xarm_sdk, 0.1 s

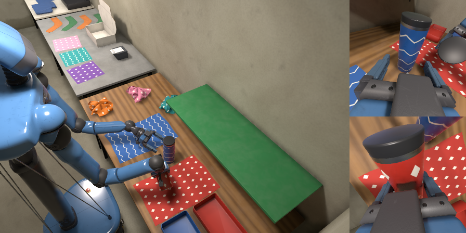R 498 -357 93, 23 23 -94, 96 -23 18, 75. L 580 -186 112, 50 -81 -30, -85 -53 0, 94. Base. Camera 139 -1033 1348, 38 58 -72, 85 -53 2
right.set_servo_cartesian([497.5, -357.4, 93.4, 169.2, -16.1, 79.7])
right.set_gripper_position(682)
left.set_servo_cartesian([580.4, -186.5, 112.5, -179.7, -72.2, -58.6])
left.set_gripper_position(850)
base.move(0.0, 0.0, 0.0)

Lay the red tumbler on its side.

right.set_servo_cartesian([504.4, -379.2, 89.4, 171.1, -8.7, 81.3])
right.set_gripper_position(634)
left.set_servo_cartesian([584.6, -193.5, 111.1, -179.6, -72.2, -58.7])
base.move(0.1, 0.0, 0.0)
